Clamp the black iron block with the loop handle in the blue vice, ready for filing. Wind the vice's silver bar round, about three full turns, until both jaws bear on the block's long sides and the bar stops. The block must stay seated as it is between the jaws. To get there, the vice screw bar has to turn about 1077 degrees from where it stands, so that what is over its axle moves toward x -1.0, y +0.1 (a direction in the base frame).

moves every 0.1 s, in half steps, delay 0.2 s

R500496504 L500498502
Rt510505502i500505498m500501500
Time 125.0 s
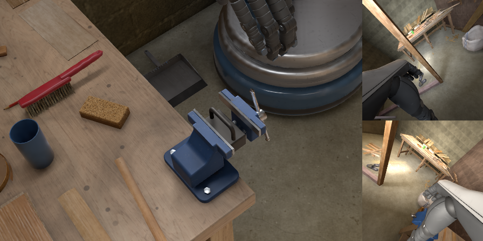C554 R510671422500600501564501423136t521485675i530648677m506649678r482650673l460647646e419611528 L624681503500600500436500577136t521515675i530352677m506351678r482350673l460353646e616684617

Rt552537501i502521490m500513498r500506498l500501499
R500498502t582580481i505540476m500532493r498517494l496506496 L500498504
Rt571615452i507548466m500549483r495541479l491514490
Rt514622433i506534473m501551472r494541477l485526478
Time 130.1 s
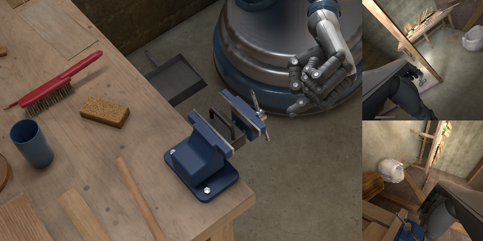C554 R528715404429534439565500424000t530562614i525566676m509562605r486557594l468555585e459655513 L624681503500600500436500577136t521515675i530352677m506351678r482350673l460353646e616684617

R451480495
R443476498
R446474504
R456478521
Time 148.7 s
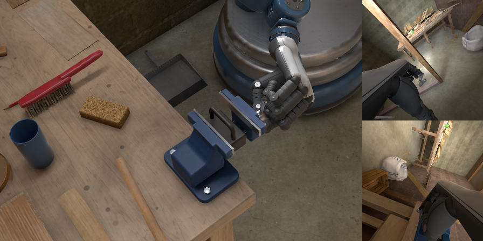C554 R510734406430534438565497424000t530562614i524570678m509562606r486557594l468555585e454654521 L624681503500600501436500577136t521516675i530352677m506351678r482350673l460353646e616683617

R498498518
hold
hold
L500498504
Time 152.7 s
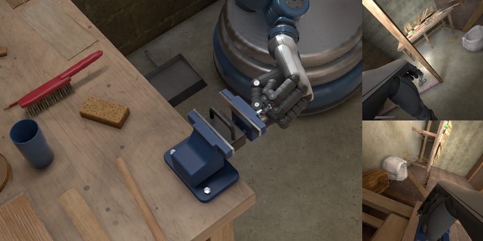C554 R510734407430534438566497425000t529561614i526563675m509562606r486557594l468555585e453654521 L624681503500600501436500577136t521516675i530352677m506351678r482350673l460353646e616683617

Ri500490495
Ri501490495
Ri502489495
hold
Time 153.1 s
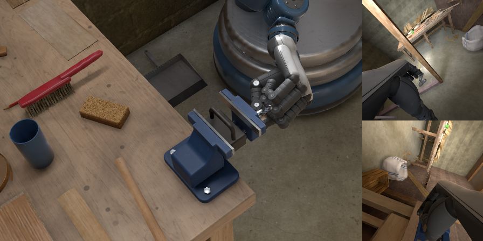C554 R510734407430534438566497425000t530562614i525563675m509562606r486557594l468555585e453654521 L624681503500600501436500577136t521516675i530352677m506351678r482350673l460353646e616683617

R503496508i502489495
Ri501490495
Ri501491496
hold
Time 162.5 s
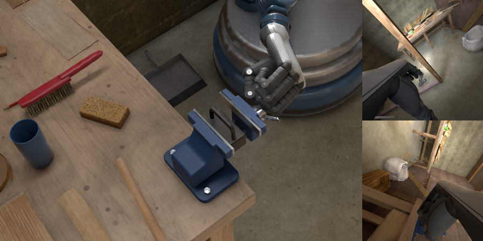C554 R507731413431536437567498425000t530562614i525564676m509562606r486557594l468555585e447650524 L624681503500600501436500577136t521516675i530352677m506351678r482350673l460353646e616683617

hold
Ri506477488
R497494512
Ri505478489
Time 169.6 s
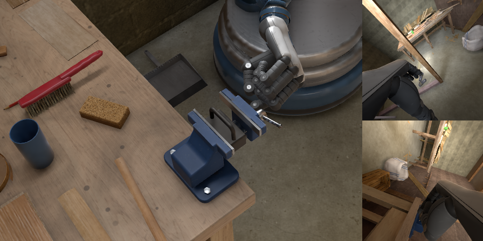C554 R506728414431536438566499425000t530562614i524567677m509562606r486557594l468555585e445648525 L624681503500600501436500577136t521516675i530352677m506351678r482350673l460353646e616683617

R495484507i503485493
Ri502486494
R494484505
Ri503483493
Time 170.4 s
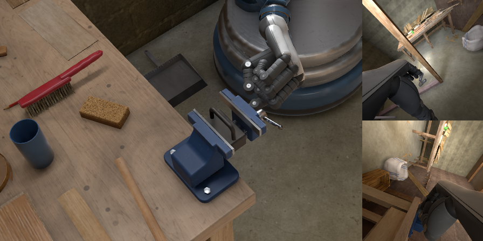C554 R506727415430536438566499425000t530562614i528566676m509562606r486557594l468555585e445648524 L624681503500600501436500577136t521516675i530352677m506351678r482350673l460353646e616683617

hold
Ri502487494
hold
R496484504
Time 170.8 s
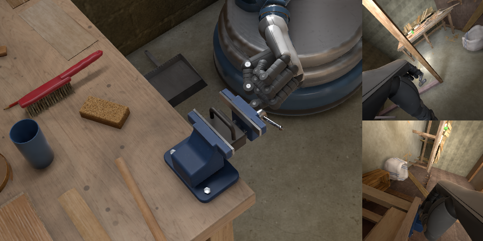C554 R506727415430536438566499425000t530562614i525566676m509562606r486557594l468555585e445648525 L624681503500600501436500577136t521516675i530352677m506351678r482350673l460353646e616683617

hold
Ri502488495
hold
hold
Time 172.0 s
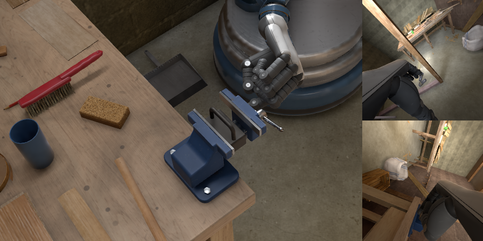C554 R506726415430536438566499425000t530562614i525565675m509562606r486557594l468555585e444648525 L624681503500600501436500577136t521516675i530352677m506351678r482350673l460353646e616683617

hold
hold
hold
hold
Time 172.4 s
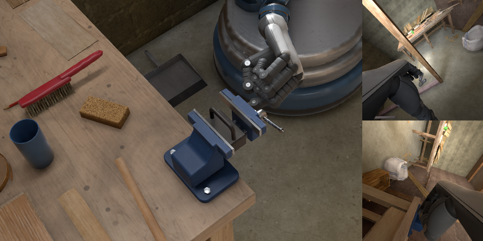C554 R506726415430536438566499425000t530562614i525565675m509562606r486557594l468555585e444647524 L624681503500600501436500577136t521516675i530352677m506351678r482350673l460353646e616683617

R497488506
hold
R496488504
hold
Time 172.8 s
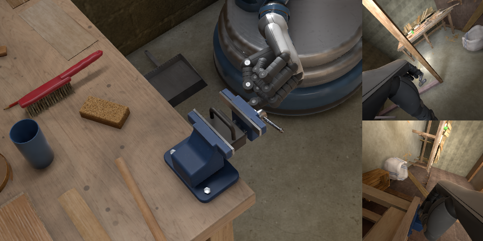C554 R506726415430536438566499425000t530562614i525564675m509562606r486557594l468555585e444647525 L624681503500600501436500577136t521516675i530352677m506351678r482350673l460353646e616683617

R498488504
hold
hold
R496488504
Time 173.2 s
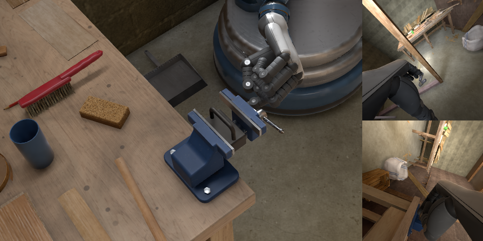C554 R506726415430536438566499425000t530562614i525564675m509562606r486557594l468555585e444647524 L624681503500600501436500577136t521516675i530352677m506351678r482350673l460353646e616683617

hold
R496488504
hold
R499488506
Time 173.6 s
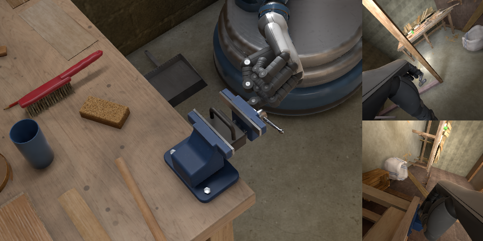C554 R506725415430536438566499425000t530562614i525563675m509562606r486557594l468555585e444647524 L624681503500600501436500577136t521516675i530352677m506351678r482350673l460353646e616683617

hold
R496488504
R496488504
hold
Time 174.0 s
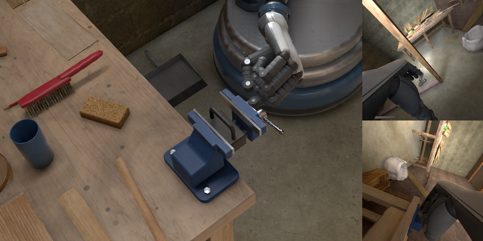C554 R506725415430536438566499425000t530562614i525563675m509562606r486557594l468555585e444647525 L624681503500600501436500577136t521516675i530352677m506351678r482350673l460353646e616683617

R496486504
hold
hold
hold
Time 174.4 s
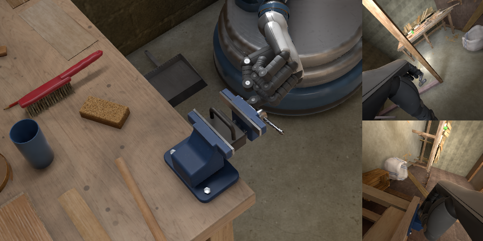C554 R506725415430536438566499425000t530562614i525563675m509562606r486557594l468555585e444647524 L624681503500600501436500577136t521516675i530352677m506351678r482350673l460353646e616683617

R496486504
hold
hold
R498486504
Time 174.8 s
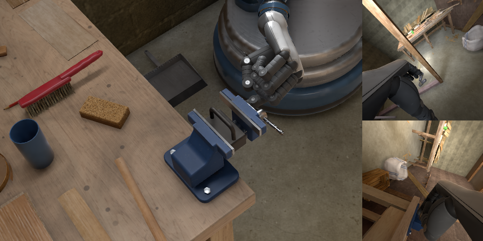C554 R506725415430536438566499425000t530562614i525563675m509562606r486557594l468555585e443647524 L624681503500600501436500577136t521516675i530352677m506351678r482350673l460353646e616683617

hold
R496486504
hold
hold
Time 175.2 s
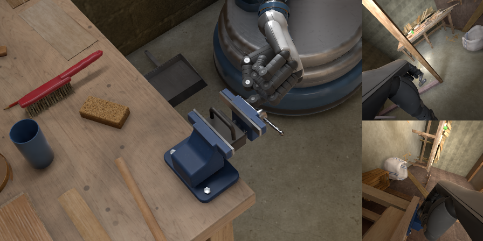C554 R506724415430536438566499425000t530562614i525562674m509562606r486557594l468555585e443647524 L624681503500600501436500577136t521516675i530352677m506351678r482350673l460353646e616683617

R496486504
hold
hold
R498486504
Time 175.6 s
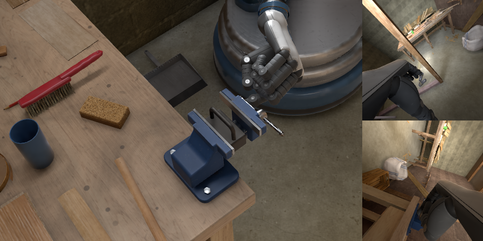C554 R506724415430536438566499425000t530562614i525562674m509562606r486557594l468555585e443646525 L624681503500600501436500577136t521516675i530352677m506351678r482350673l460353646e616683617

hold
R496486504
hold
hold
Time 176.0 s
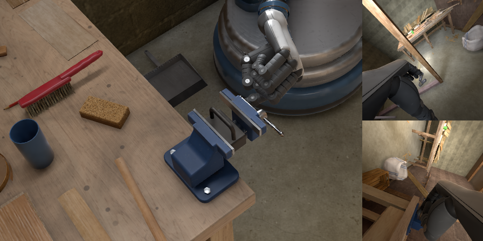C554 R506724415430536438566499425000t530562614i526561674m509562606r486557594l468555585e443646525 L624681503500600501436500577136t521516675i530352677m506351678r482350673l460353646e616683617

R498486502
hold
R496486504
R496486504
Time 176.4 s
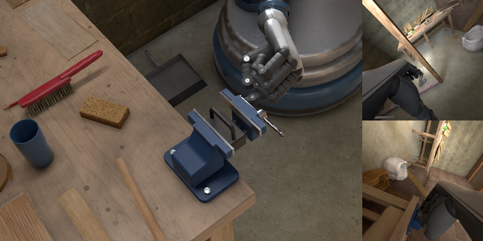C554 R506723415430536438566499425000t530562614i526560674m509562606r486557594l468555585e443646525 L624681503500600501436500577136t521516675i530352677m506351678r482350673l460353646e616683617

hold
R498486502
hold
R498484502
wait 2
R496482502
hold
R498482502
hold
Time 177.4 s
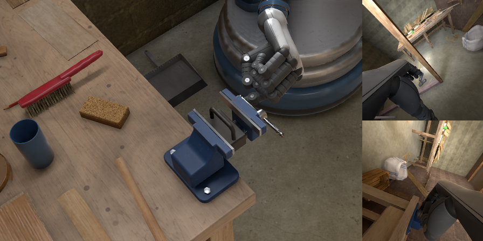C554 R505723415430536438566499425000t530562614i526560673m509562606r486557594l468555585e443646525 L624681503500600501436500577136t521516675i530352677m506351678r482350673l460353646e616683617

R498480502
hold
hold
R498478502
hold
hold
hold
R498476500
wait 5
R498474500
hold
R498474498
hold
hold
R498472498
R498472496
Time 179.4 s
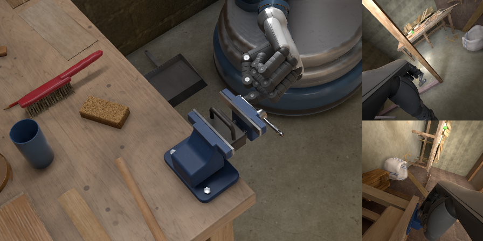C554 R506723416431537438566499425000t530562614i526559673m509562606r486557594l468555585e442646525 L624681503500600501436500577136t521516675i530352677m506351678r482350673l460353646e616683617

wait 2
R498472496
hold
R498470496
hold
R500470496
hold
R498470496
R498470496
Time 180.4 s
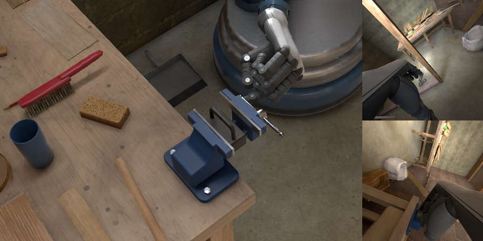C554 R506723415431536438566499425000t530562614i526558672m509562606r486557594l468555585e442646525 L624681503500600501436500577136t521516675i530352677m506351678r482350673l460353646e616683617

R497468494
hold
Ri500496498
R500468496
Ri500497499
R498466496
Ri500498499
hold
Ri500498499
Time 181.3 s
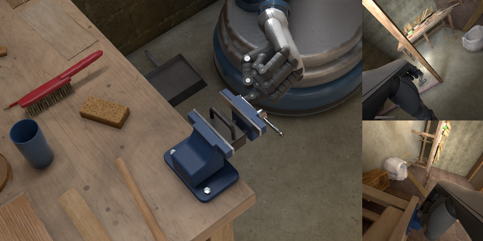C554 R506723415431537438566499425000t530562614i526557673m509562606r486557594l468555585e443646525 L624681503500600501436500577136t521516675i530352677m506351678r482350673l460353646e616683617

R499464494i499499499
Ri499500500
hold
R499462494
Ri499501500
hold
Ri498502500
R499460492
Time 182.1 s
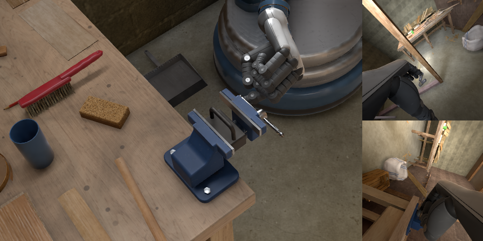C554 R506723415431537438566499425000t530562614i526558673m509562606r486557594l468555585e442646525 L624681503500600501436500577136t521516675i530352677m506351678r482350673l460353646e616683617

hold
Ri499501501
hold
R499458492i499500500
R499458492
hold
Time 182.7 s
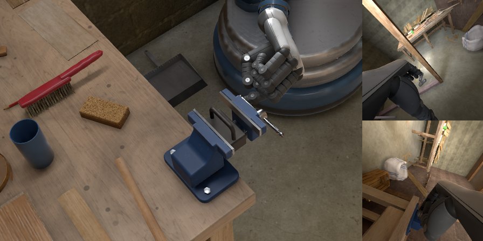C554 R506723415431537438566499425000t530562614i526558673m509562606r486557594l468555585e442646525 L624681503500600501436500577136t521516675i530352677m506351678r482350673l460353646e616683617

R501456492
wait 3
R501454492
hold
R500494504500500500500
R498494504498500502500
Ri499500500
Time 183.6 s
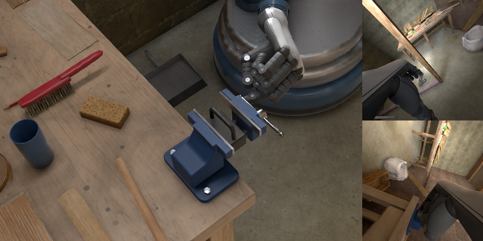C554 R506723415431537438566499425000t530562614i526558672m509562606r486557594l468555585e442646525 L624681503500600501436500577136t521516675i530352677m506351678r482350673l460353646e616683617

hold
R500490498500500500500i500496498
hold
Ri500497499
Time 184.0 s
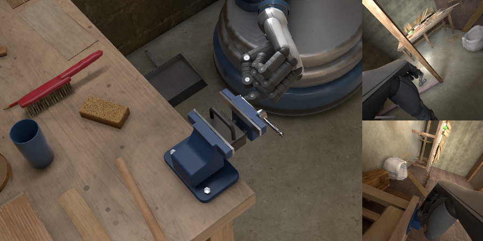C554 R506723416430536438566499425000t530562614i526559673m509562606r486557594l468555585e443646525 L624681503500600500436500577136t521516675i530352677m506351678r482350673l460353646e616683617

R504510498498500502500i500497499
R513538487
R531550467i499501501
R548540443i498509504e565544467
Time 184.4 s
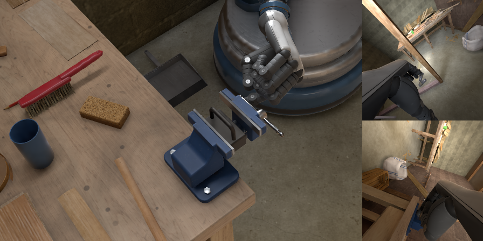C554 R506725415430535438566499425000t530562614i526557672m509562606r486557594l468555585e444647525 L624681503500600500436500577136t521516675i530352677m506351678r482350673l460353646e616683617

R553510434i498509504e558530458
R550482438e542516459
R536466456i499503501e523502467
R521462474
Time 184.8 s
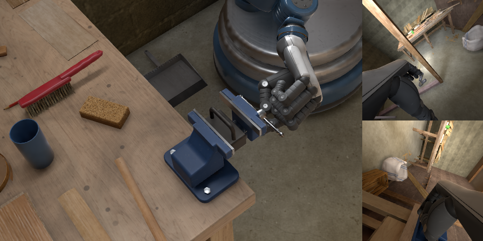C554 R515732403429534438566499425000t530562614i525566676m509562606r486557594l468555585e456656520 L624681503500600501436500577136t521516675i530352677m506351678r482350673l460353646e616683617

R509472491
R504484498
hold
hold
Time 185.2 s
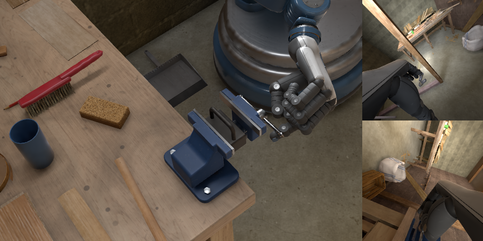C554 R519726397430535438566499425000t530562614i524568677m509562606r486557594l468555585e459656516 L624681503500600500436500577136t521516675i530352677m506351678r482350673l460353646e616683617

hold
R500494498500502500500
R499492494500502502500
R501488492
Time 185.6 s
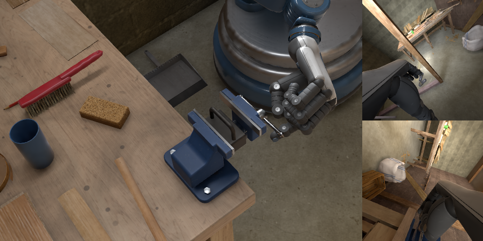C554 R520726397430535438566499425000t530562614i524568677m509562606r486557594l468555585e459656515 L624681503500600501436500577136t521516675i530352677m506351678r482350673l460353646e616683617

R502486496
R502484500
R502486502
R500486502
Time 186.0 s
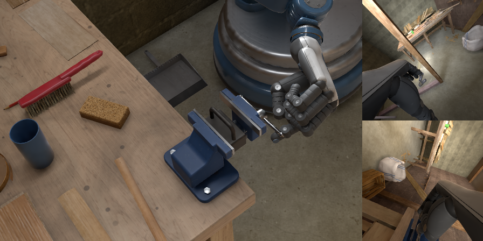C554 R520724395429535438566500425000t530562614i524568677m509562606r486557594l468555585e460656514 L624681503500600501436500577136t521516675i530352677m506351678r482350673l460353646e616683617

R502482500
R502478500
R500474500
R500470502i500501500
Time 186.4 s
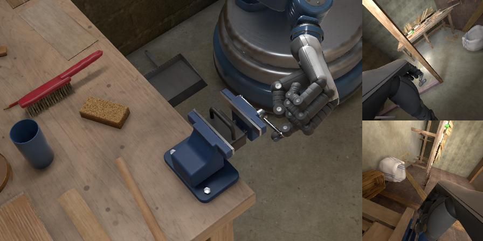C554 R520724395429535439566500425000t530562614i524567677m509562606r486557594l468555585e459656514 L624681503500600501436500577136t521516675i530352677m506351678r482350673l460353646e616683617

R500466502
R500494504500500500500
Ri499501500
hold
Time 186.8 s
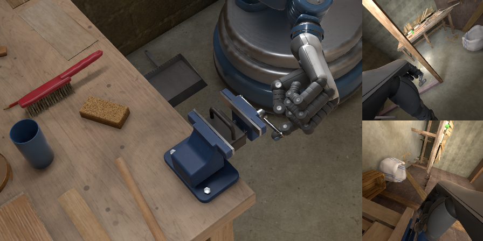C554 R520723396429536439566501425000t530562614i525568677m509562606r486557594l468555585e458655514 L624681503500600501436500577136t521516675i530352677m506351678r482350673l460353646e616683617

Ri499503501
hold
Ri499502500
Ri499501500
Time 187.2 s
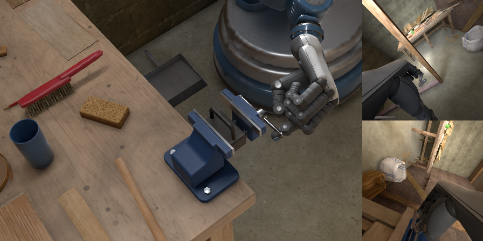C554 R520724396429535439566501425000t530562614i525568677m509562606r486557594l468555585e459656514 L624681503500600501436500577136t521516675i530352677m506351678r482350673l460353646e616683617

hold
R500492504i499502501
hold
Ri499501500
hold
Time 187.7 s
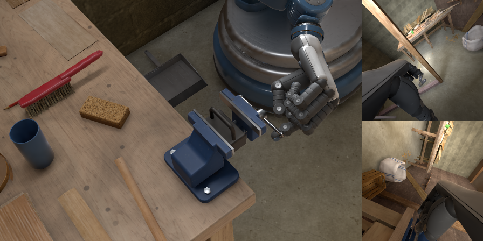C554 R520724396429536439566501425000t530562614i524568677m509562606r486557594l468555585e459656514 L624681503500600501436500577136t521516675i530352677m506351678r482350673l460353646e616683617

Ri500499499
hold
Ri499500500
hold
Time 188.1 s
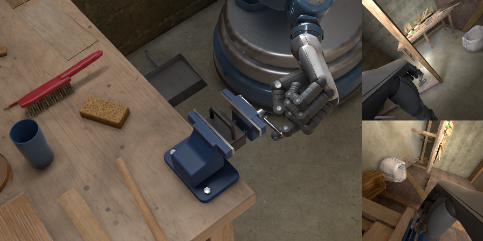C554 R520724396429536439566501425000t530562614i524568676m509562606r486557594l468555585e459656515 L624681503500600501436500577136t521516675i530352677m506351678r482350673l460353646e616683617

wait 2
Ri499499500
hold
Ri500498499
R500494504i499500500
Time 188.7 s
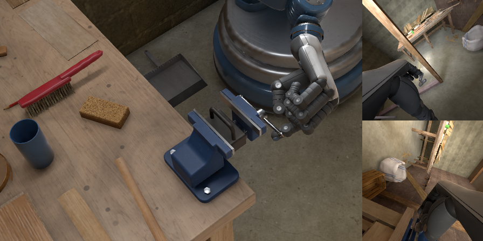C554 R520724396429536439566501425000t530562614i524568677m509562606r486557594l468555585e459656514 L624681503500600501436500577136t521516675i530352677m506351678r482350673l460353646e616683617

R509504513i499499500
R520516522i500498499
R536516534i499500500
R544508536i500501501
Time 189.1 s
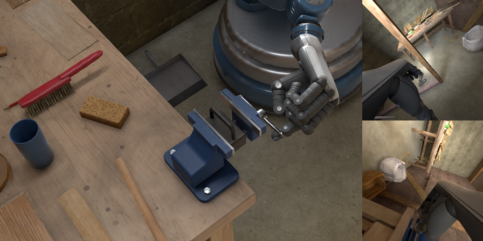C554 R520724396429535439566500425000t530562614i524568677m509562606r486557594l468555585e460656515 L624681503500600501436500577136t521516675i530352677m506351678r482350673l460353646e616683617

R535494524502500498500
R515482512505500493500
R503462506510502485500e477480488
R501446506516502480500
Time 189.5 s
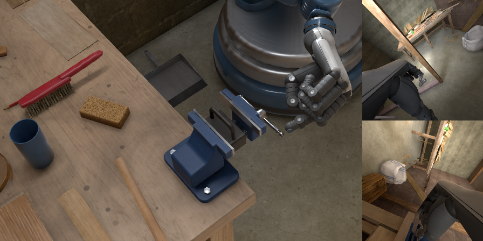C554 R528726402430536439566500425000t530562614i525567677m509562606r486557594l468555585e464660518 L624681503500600501436500577136t521516675i530352677m506351678r482350673l460353646e616683617

R499430506520502476500i500499500
R497422506523502471500
R490418505525502469500i499500500e443438474
R484420502525502469500i500501500e441428472
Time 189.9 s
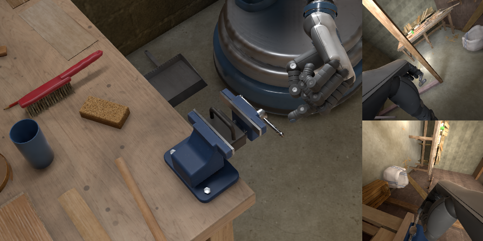C554 R529717403435551444565500424000t530562614i525568677m509562606r486557594l468555585e457655515 L624681503500600501436500577136t521516675i530352677m506351678r482350673l460353646e616683617

R478422500525502469500i500501500
R472424499525502469500
R463428496525502469500
R459430492525502471500i499502501
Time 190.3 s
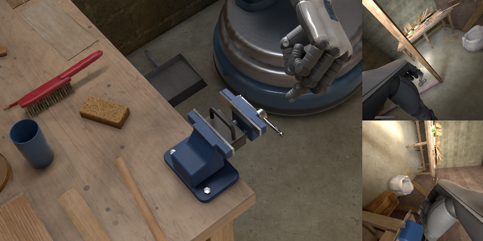C554 R526703404448573455564499423000t530562614i525565676m509562606r486557594l468555585e444640511 L624681503500600500436500577136t521516675i530352677m506351678r482350673l460353646e616683617

R452436487525502471500
R446442484525502469500i500503501
R439452478525504469500
R435460475525504471500
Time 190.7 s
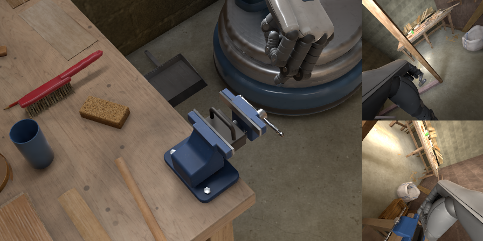C554 R519690403466589470563499423000t530562614i525567676m509562606r486557594l468555585e432623510 L624681503500600500436500577136t521516675i530352677m506351678r482350673l460353646e616683617

R430472469525502471500
R430484467525502471500
R430498465525502469500
R432510463525502469500
